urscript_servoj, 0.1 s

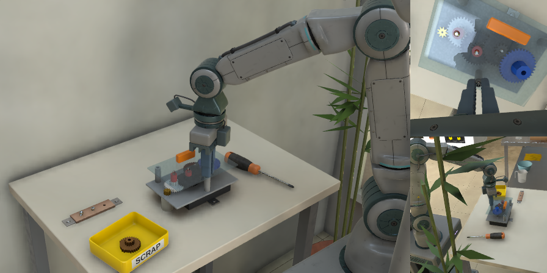R joints -41 7 -7 115 1 59 2, 389 225 947, -1 0 -100, 51 -86 -1, 8. Torso joints 398. Camera -422 875 1617, 68 -54 -49, -61 -79 2
servoj([-0.7174, 0.1169, -0.1297, 2.0058, 0.0250, 1.0242, 0.0362])
rq_move(237)
set_torso([0.398])

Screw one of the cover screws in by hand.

servoj([-0.7439, 0.1177, -0.1586, 2.0053, 0.0305, 1.0210, 0.5284])
rq_move(255)
